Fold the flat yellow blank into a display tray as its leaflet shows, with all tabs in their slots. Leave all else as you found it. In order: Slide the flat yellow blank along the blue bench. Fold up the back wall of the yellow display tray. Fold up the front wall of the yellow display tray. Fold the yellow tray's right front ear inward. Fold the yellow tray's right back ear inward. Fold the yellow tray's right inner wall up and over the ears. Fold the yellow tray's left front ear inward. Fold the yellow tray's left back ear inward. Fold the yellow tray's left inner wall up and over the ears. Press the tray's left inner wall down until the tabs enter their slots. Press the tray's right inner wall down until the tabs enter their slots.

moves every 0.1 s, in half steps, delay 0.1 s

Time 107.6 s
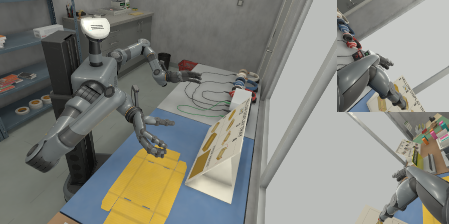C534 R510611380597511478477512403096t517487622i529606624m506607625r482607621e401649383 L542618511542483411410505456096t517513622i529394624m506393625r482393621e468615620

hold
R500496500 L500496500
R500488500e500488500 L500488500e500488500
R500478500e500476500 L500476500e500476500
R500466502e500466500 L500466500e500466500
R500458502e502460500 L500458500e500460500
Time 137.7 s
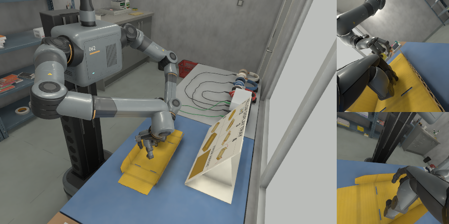C534 R491659407499599487462512592033t517511612i527578613m506544575r487540567e423584379 L503675437492587451537548579000t524456581i523453624m506456575r487460567e512613560

R478496472504566504500
R478496474504564504500 Li499513494
R476500478504564504500
R475504484502564504500
R475508490502564504500e438472494
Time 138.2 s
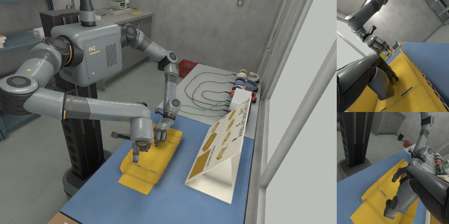C534 R484658401490599493521509597034t517511612i527581613m506544575r487540567e406579374 L503675437492587451537548579000t524456581i523454623m506456575r487460567e512613560

R474512496501566506500
R474514502501566506500 Li499512494
R471516505499564506500
R471518507499564506500
R471518507499562506500 Li499512495
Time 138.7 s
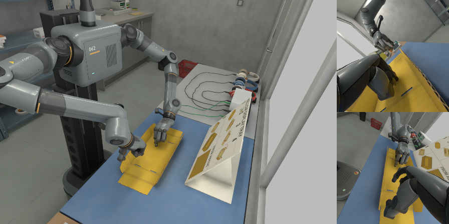C534 R475661401483599501573512568034t517511612i527581613m506544575r487540567e390572374 L503675437492587451537548579000t524456581i523454623m506456575r487460567e512613560

R475514508501556506500 L503528506
R481510506502544504500
R490508503500526502500 Li499511495
hold
hold
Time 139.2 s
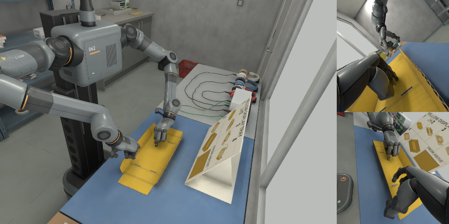C534 R470663403482598508592514536034t517511612i527581613m506544575r487540567e380569376 L503675437492587451537548579000t524456581i523453624m506456575r487460567e512613560

hold
Li499511495
hold
R504502496
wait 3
R502528496
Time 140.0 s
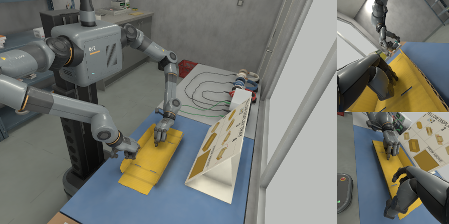C534 R470664403482598508592514536034t517511612i527581613m506544575r487540567e381569376 L503675437492587451537548579000t524457581i523453624m506456575r487460567e512613560

R503552494
R511552491502502500500
R525536486500504498500
R546518480498510498500e531518495
R562504479498516496500
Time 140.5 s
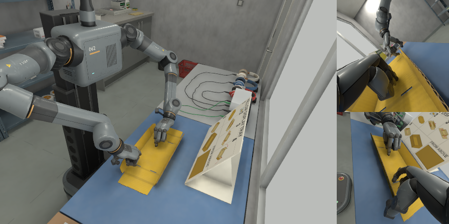C534 R472673401483598508593513535034t517511612i527581613m506544575r487540567e384575375 L503675437492587451537548579000t524457581i523453624m506456575r487460567e512613560

R570494486497524494500
R568494498497528492500
R563496516495532491500
R555500533493532491500
R538504546493530491500
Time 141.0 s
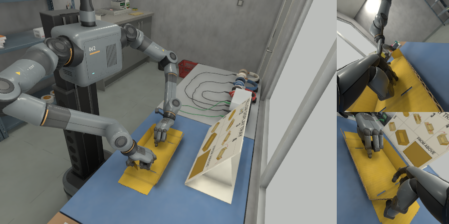C534 R489672400490599508599509513035t517511612i527581613m506544575r487540567e392582374 L503675437492587451537548579000t524457581i523453624m506456575r487460567e512613560

R522502544495528491500
R512482519497518494500
R509460491496508498500t500501500 Li499511495
R513444469496506500500
R516440453498508504500
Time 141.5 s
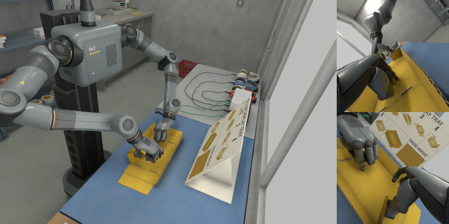C534 R495668407497600504600503494034t517511612i527581613m506544575r487540567e393590375 L503675437492587451537548579000t524457581i523453624m506456575r487460567e512613560

R524458434495512508500
R533480419493518509500
R538496413493520511500
R538504417493520511500
R528522438493516509500e540506502
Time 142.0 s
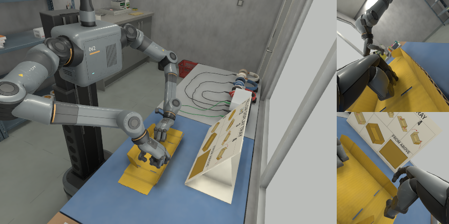C534 R501659389491600500598509480034t517512612i527581613m506544575r487540567e397584374 L503675437492587451537548579000t524457581i523453624m506456575r487460567e512613560

R517544463493512507500e530520505
R507556485491510505500e522530506
R496558498491506505500
R475538508 Li499510495
R456516516498502498500
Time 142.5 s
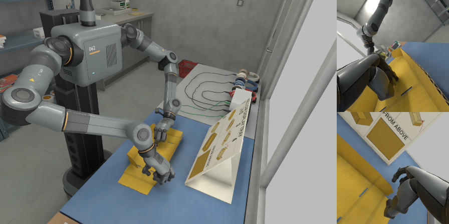C534 R504669380484599495594514469034t517512612i527581613m506544575r487540567e404589375 L503675437492587451537548579000t524456581i523453624m506456575r487460567e512613560

R447502529499500494500t500499500
R448498544499498494500 Li499512494
R463500555499500492500
R484504563499500492500
R504510563501500490500i500500499
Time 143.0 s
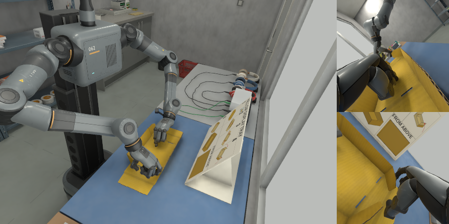C534 R492670390489599493595508468035t517511612i527581613m506544575r487540567e393589375 L503675437492587451537548579000t524456581i523454623m506456575r487460567e512613560

R517512552505500490500
R512508519508498497500
R500500482509492507500e501472494
R488494455511482515500
R481492440511474517500
